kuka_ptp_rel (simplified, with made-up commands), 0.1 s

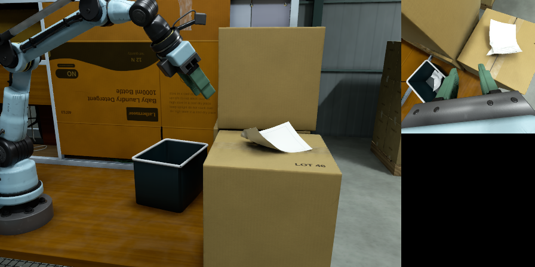R joints 7 17 68 29 64 129, 507 35 375, 49 38 -79, 61 -79 0, 43. Camera 649 -721 494, -18 94 -28, 98 19 0

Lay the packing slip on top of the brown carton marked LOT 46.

END
